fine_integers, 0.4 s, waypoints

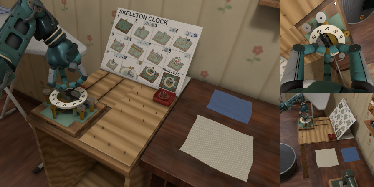R 376 202 865, 1 0 -100, -79 62 -1, 10, tips 0 -13 136, 11 6 136, -11 7 136. Base. Camera 169 -356 1263, 56 59 -58, 76 -64 9
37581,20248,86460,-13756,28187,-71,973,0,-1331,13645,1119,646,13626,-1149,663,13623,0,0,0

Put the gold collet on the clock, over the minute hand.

37491,20208,85853,-13760,28188,-63,0,0,-1090,13522,791,409,13375,-749,363,13423,-8,-2,1
